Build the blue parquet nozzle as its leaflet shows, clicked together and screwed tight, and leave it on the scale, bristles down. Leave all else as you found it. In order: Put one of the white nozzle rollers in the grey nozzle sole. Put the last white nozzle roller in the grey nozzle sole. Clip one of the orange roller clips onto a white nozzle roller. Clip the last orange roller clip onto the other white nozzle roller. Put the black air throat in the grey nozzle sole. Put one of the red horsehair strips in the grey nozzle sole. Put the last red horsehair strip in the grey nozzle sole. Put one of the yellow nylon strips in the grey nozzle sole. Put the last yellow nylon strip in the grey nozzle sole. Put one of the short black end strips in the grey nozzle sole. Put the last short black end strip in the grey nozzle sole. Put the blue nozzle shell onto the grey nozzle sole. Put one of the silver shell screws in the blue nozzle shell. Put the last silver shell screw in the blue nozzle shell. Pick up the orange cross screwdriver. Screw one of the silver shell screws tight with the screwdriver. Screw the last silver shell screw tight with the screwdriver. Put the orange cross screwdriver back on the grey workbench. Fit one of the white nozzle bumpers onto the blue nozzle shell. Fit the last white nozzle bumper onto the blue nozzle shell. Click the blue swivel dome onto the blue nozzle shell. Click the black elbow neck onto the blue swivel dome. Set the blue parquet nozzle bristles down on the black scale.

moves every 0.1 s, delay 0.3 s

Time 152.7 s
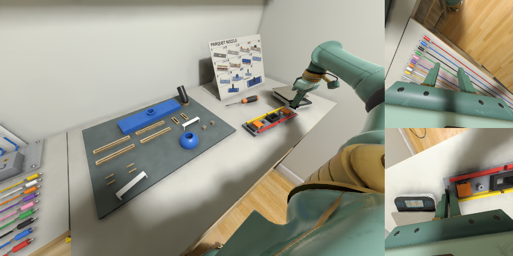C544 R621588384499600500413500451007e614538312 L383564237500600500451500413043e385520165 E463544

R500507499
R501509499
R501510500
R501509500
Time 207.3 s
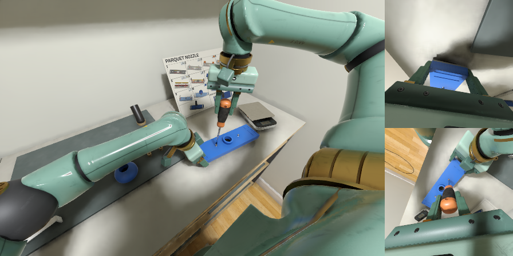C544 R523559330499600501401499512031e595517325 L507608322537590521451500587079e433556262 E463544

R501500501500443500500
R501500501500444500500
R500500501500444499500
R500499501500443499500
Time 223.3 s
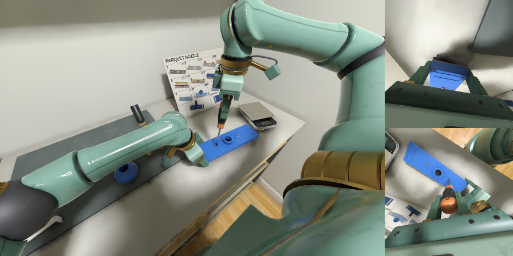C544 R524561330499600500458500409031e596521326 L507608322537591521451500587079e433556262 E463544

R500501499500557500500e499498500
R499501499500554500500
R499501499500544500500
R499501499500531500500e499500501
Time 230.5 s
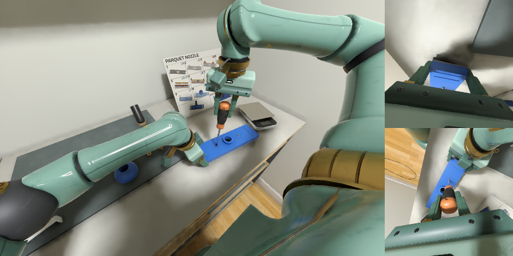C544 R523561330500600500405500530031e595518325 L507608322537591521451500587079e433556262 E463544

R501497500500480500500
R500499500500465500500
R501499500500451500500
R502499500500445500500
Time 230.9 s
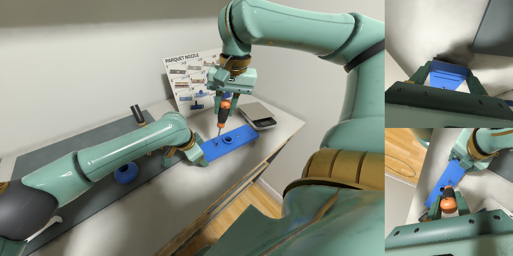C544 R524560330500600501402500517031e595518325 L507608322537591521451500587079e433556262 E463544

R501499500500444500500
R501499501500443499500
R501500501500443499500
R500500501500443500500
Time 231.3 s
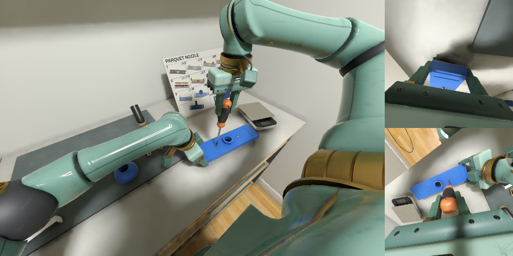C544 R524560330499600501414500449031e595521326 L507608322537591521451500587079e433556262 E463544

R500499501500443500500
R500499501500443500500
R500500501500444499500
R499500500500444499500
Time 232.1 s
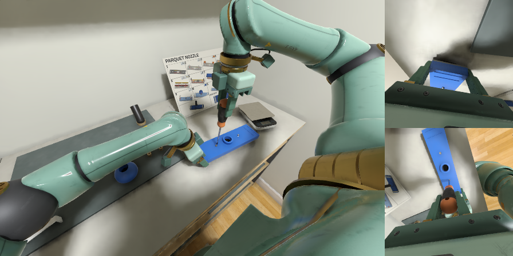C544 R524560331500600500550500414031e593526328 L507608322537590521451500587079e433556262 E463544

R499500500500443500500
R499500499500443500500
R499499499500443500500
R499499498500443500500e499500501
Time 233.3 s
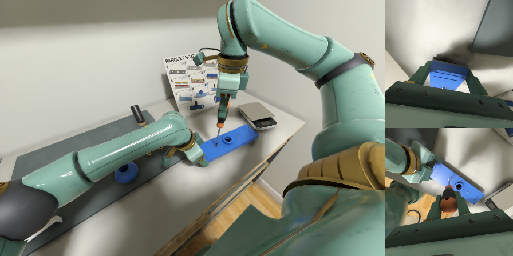C544 R523561331500600500512500599031e591531331 L507608322537591521451500587079e433557262 E463544

R501502501501550500500
R501501501501556500500
R501501501501558500500
R501501501501558500500
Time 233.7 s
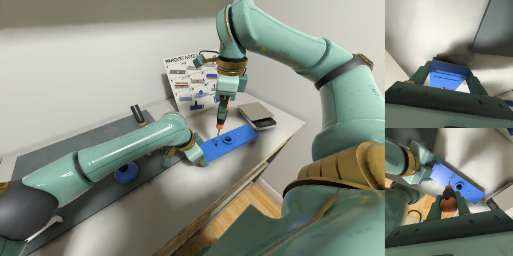C544 R523562331500600500542500591031e591530330 L507608322537591521451500587079e433557262 E463544

R502501501501557500500e504492496 Le499500500
R502501501501557500500
R502501500501557500500
R502501500500557499500
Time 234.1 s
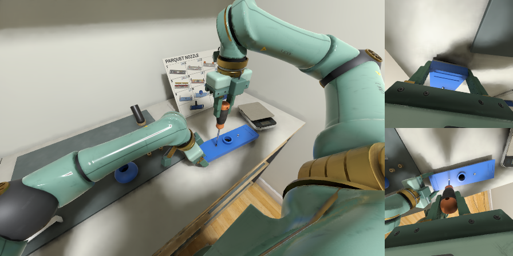C544 R523562331500600499596501529031e593527329 L507608322537591521451500587079e433556262 E463544

R502501500500557499500
R502501499500558499500
R502501499501558499500
R502501499501557499500
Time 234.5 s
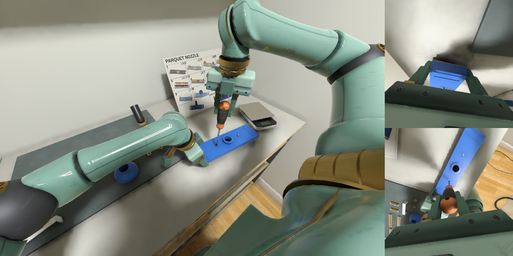C544 R524561331499600499586501449031e594525328 L507608322537591521451500587079e433556262 E463544

R501501499500557499500
R501501498500557499500
R501501498500557499500
R500501498500557499500
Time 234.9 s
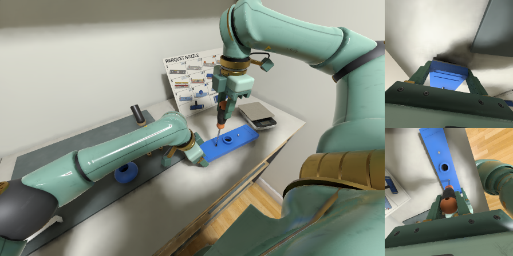C544 R524561331499600500519500402031e595523327 L507608322537591521451500587079e433556262 E463544

R500501498500558499500
R500501498500558500500
R500501499501558500500
R499501499500558500500
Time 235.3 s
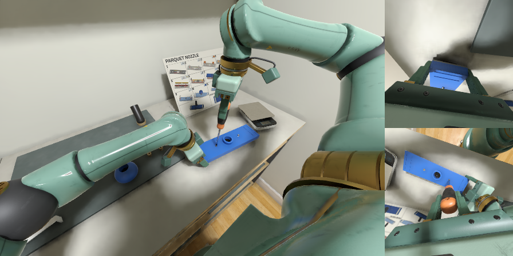C544 R524561330499600500449500414031e595522326 L507608322537591521451500587079e433556262 E463544

R499501499500556500500e499498500
R499501499501546500500
R499501500500532500500
R500501500500518500500
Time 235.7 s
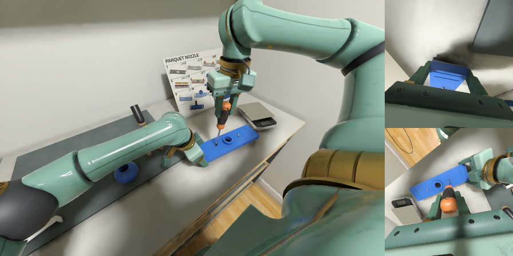C544 R524561330500600500401500490031e595519325 L507608322537591520452500588079e433556262 E463544

R500501500
hold
hold
R500497500501499500500
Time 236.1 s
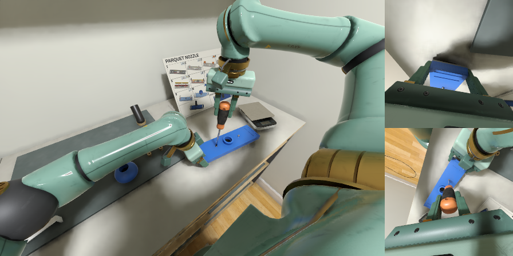C544 R523561330500600500404500528031e595518325 L507608322537591520452500588079e433556262 E463544

R500494500501496500500
R500493500500490500500
R501494499500482500500
R501498499500467500500
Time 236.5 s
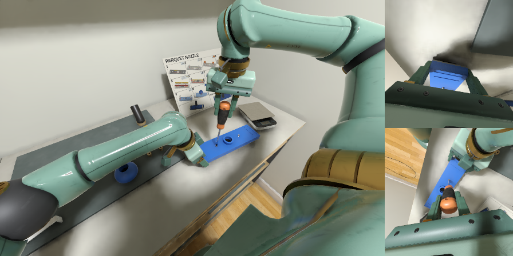C544 R523561330500600500403500526031e595518325 L507608322538590521451500587079e433556262 E463544

R501500500500453500500
R501500500500446500500
R501499500500445500500
R501499501500445500500
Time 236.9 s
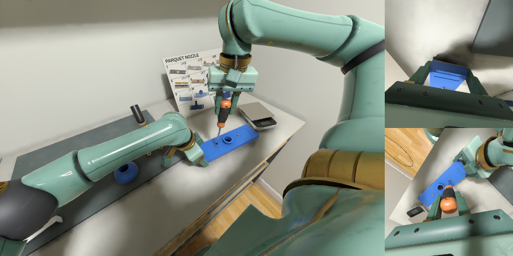C544 R524560330500600501402500480031e595520326 L507608322537591521451500587079e433556262 E463544

R501500501500445499500
R501500501500445499500
R500499501500445499500
R500499501499445500500
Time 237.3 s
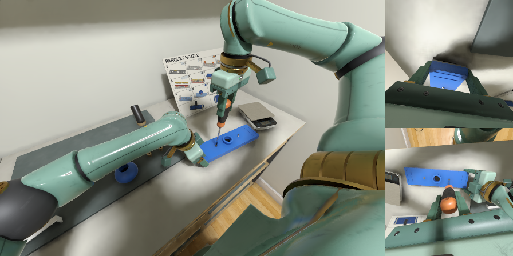C544 R524560330499600501438500421031e595522327 L507608322537591521451500587079e433556262 E463544

R500499501499445500500
R500500501500446500500
R499500500500446500500
R499499500500445500500
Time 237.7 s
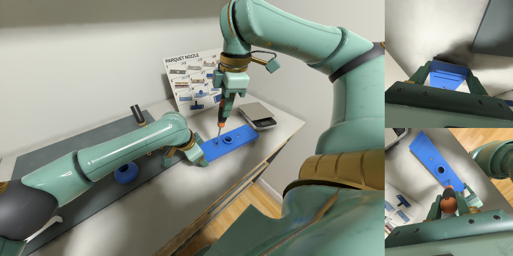C544 R524560331499600500525500403031e594525328 L507608322537590521451500587079e433556262 E463544

R499499500500445500500
R499499500500445500500
R498500499500445500500
R499500499500445500500
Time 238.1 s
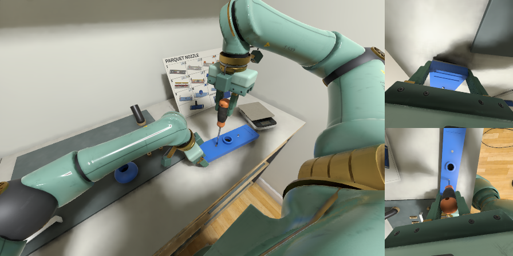C544 R524560331500600500581500442031e593527329 L507608322537590521451500587079e433556262 E463544

R499499499500445500500e498503502
R499499499500445500500e498500501
R499499499500445500500e500498500
R499500498500445500500
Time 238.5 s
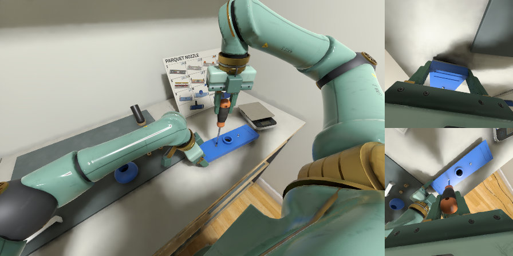C544 R523560331500600500596500529031e591530330 L507608322537590521451500587079e433556262 E463544

R499499498499446500500e499500501
R500500498499446500500e499499500
R500501499500447500500
R501503498500457500500e501503500
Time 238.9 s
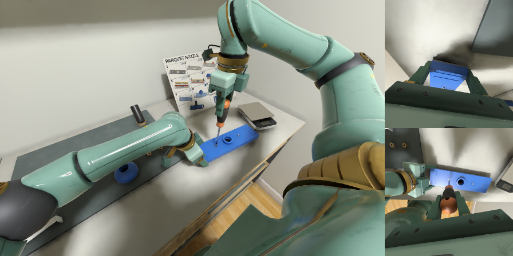C544 R523560331500600500545500589031e591530331 L507608322537590521451500587079e433556262 E463544

R500504499500472500500
R500502500500495500500
R500502500500516500500
R500502501501535500500
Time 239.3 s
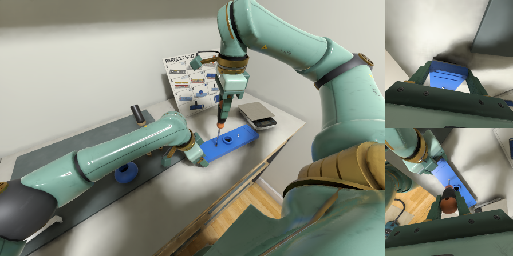C544 R523561330500600500486500599031e591531331 L507608322537590521451500587079e433556262 E463544

R500502501501548500500
R501501501501555500500
R501501501501556500500
R501501502501557500500
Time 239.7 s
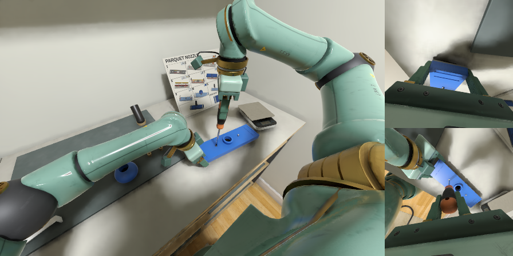C544 R523561331500600500529500596031e591530330 L507608322537590521451500587079e433556262 E463544

R501501502501558500500
R502501501501558500500
R502501501501558500500
R502501500501558500500
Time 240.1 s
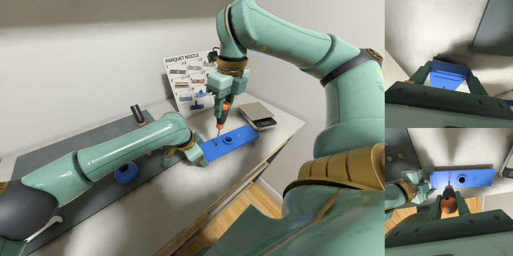C544 R523561331500600499589501547031e592528329 L507608322537590521452500588079e433556262 E463544

R502501500501557500500
R502501500501547500500e503494496
R501501500501534500500
R500501500501519500500
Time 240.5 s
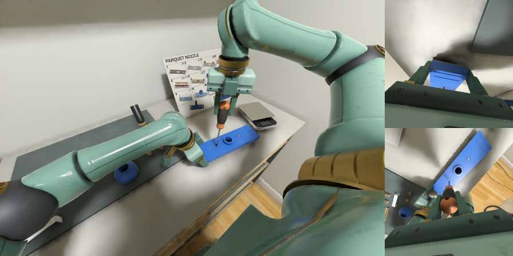C544 R524561331499600499595501469031e594526328 L507608322538590520453500588079e433556262 E463544

R500501500500509500500
hold
hold
R500500500501496500500
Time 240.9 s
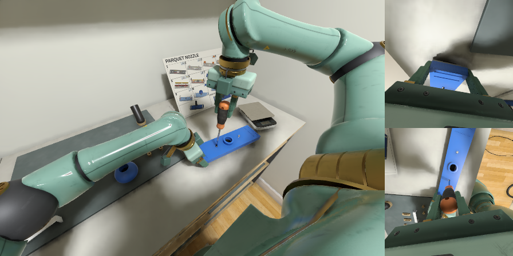C544 R524561331500600500583500444031e594525328 L507608322538590520453500588079e433556262 E463544

R500499500501489500500
R500496500500490500500
R500493500
R500493499
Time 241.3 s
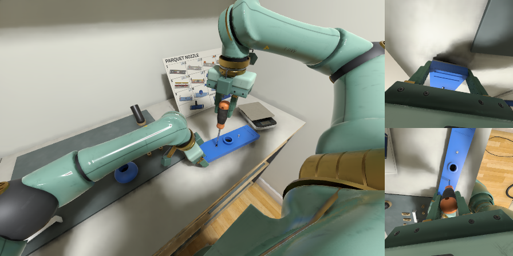C544 R524561331500600500586500450031e594525328 L507608322537591521451500587079e433556262 E463544

R500495499
R500497499500499500500
hold
R500499500
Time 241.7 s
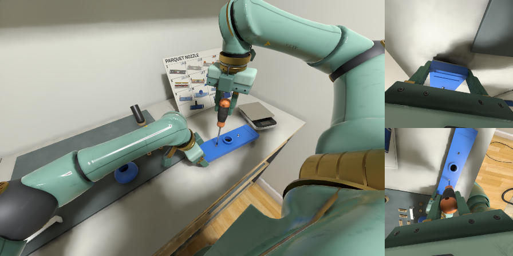C544 R524559331500600500588500453031e594524328 L507608322537590521451500587079e433556262 E463544

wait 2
R500500499
R500501499e501495498 L500501500e503499497
Re502491497 Le506496495
Re503489497 Le507493493
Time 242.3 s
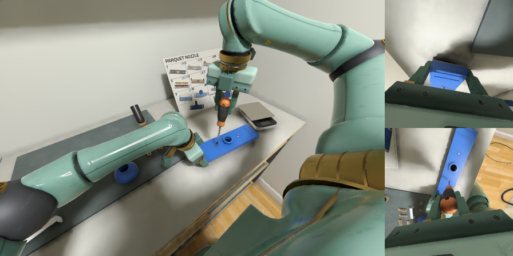C544 R524559331500600500589500454031e594524328 L507608322537590521451500587079e433556262 E463544

Re503489497 Le508492493
Re503488497 Le509491492
Re503487496 Le510491492
Re503486496 Le510491493
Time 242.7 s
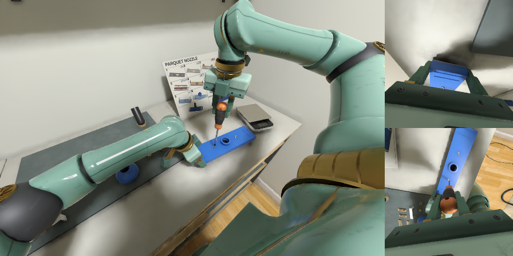C544 R522566334500600499589500454031e593526329 L505615324537590521451500587079e434560262 E463544

R501499499e502487497 L500500499e509491494
Re502490497 Le508492495
R500498500e501492498 Le507494496
Re501494499 L500499500
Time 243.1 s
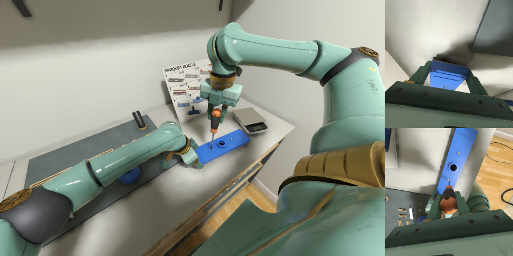C544 R520573337500600499589500454031e591529331 L503622327537590521451500587079e434564262 E463544

hold
hold
hold
hold
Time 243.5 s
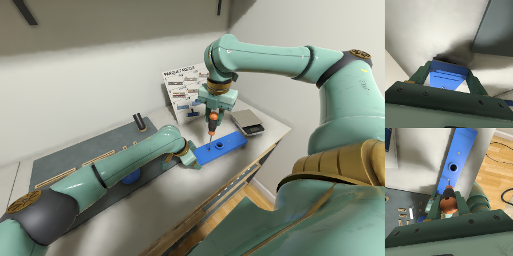C544 R518577338500600500589500454031e590530332 L502627329537590521451500587079e436566262 E463544

R506490502500490500500
R513482506500478500500
R521484510500465500500
R525492512500454500500
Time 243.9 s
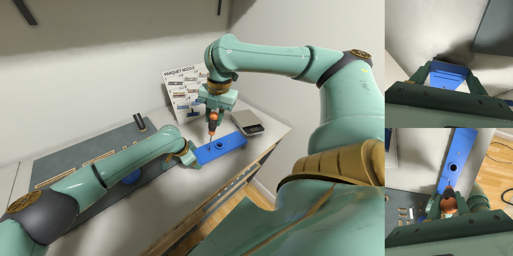C544 R519576339500600500591500458031e591529331 L502626329538590521451500587079e436566262 E463544

R526497512500449500500
R525498512500448500500
R525499512500448500500 L500500499
R525500511500449499500
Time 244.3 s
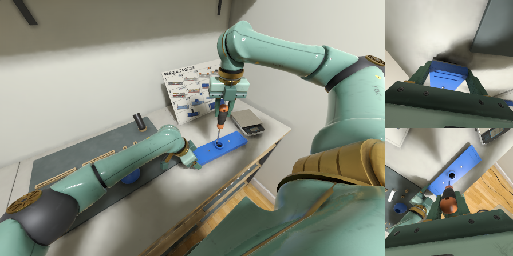C544 R529572343499600499598501519031e598533327 L502626329537590521451500587079e436566262 E463544

R524500511500456499500
R522500510500464500500
R516501506500477500500
R509502503500488500500
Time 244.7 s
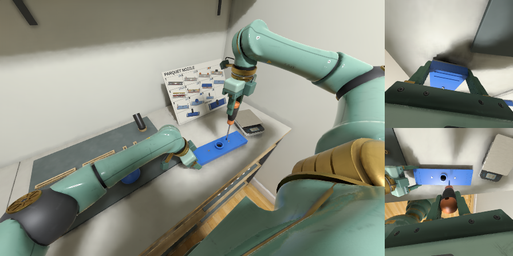C544 R539572349500600500561500579031e604536322 L502626329537590521451500587079e436566262 E463544

R503501501500495500500
hold
hold
hold
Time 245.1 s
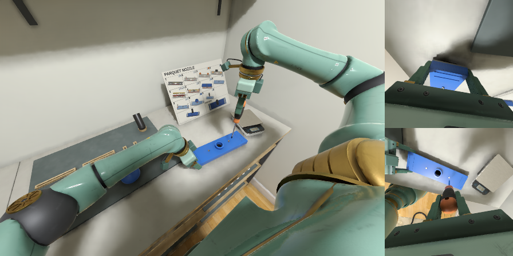C544 R544573351500600500542500591031e606537320 L502626329537590521451500587079e436566262 E463544

hold
R498504500
R497508501501500500500
R497508501
R498506500
R499505500
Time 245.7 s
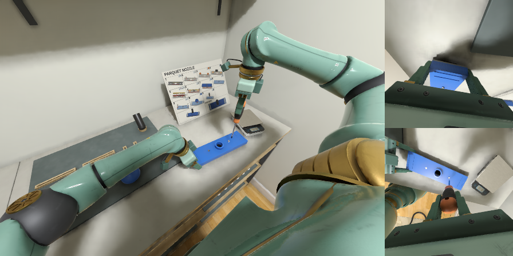C544 R543574351500600500542500591031e606537320 L502626329537590521451500587079e436566262 E463544

R499504500
R500504500
R500504499501502501500
R500504499501510501500
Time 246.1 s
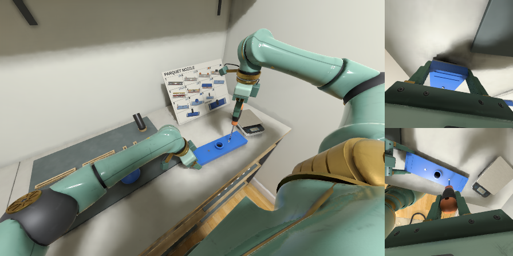C544 R542577352500600501542500591031e606537320 L502626329537590521451500587079e436566262 E463544

R501504500500522500500
R501503501500537500500
R501504501500550500500
R501504500501556500500
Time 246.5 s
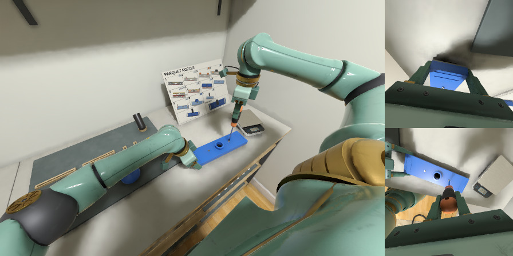C544 R542579352499600501551499586031e607538320 L502626329537590521451500587079e436566262 E463544

R501504500501557500500
R501503500500557500500
R502503500500558500500
R502503500500558500500
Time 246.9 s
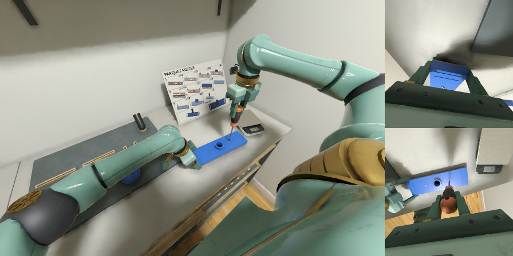C544 R543579352500600502595500531031e607538320 L502626329537590521451500587079e436566262 E463544

R502503499500557500500
R501503499500557500500
R501503499500557500500
R501503499500557500500
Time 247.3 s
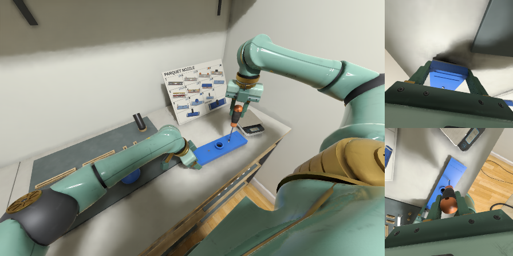C544 R543579352500600502591500459031e607538320 L502626329537590521451500587079e436566262 E463544

R501503499500557501500
R501503499500557501500
R500503498500558501500
R500503498500558501500
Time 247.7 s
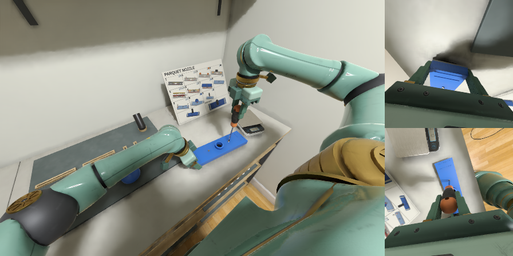C544 R543579352501600501532501405031e607538320 L502626329537590521451500587079e436566262 E463544

R500503499500557501500
R499503499500557501500
R499503499500557501500
R499502499500557501500
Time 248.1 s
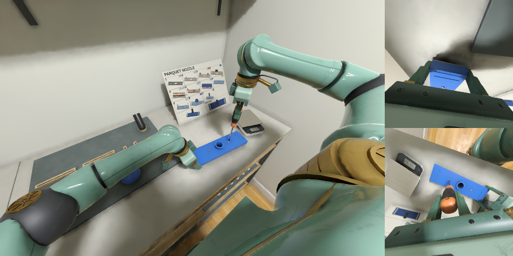C544 R544579351501600500442501419031e607538320 L502626329537590521451500587079e436566262 E463544

R499502499501558501500
R499502500501558501500
R499502500501555501500
R499502500500544501500
